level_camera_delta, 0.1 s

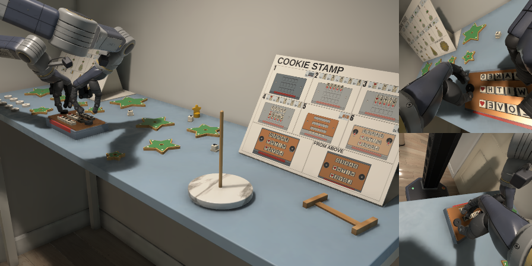R -349 386 1278, 0 100 0, -100 0 6, 29, tips 15 25 124, 23 69 125, 6 68 125, -10 40 66, -21 39 59. L -461 411 1393, 0 100 0, -26 0 -97, 29, tips 15 -25 124, 24 -69 125, 6 -69 125, -10 -40 66, -22 -39 60. Base. Camera 473, 0 34 94, 100 0 0

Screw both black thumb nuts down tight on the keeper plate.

R500500500500457500501t500500500i500500500m500500500r500500499l500500500 L500500500500500500501t500500500i500500500m500500500r500500500l501500500 B500500500
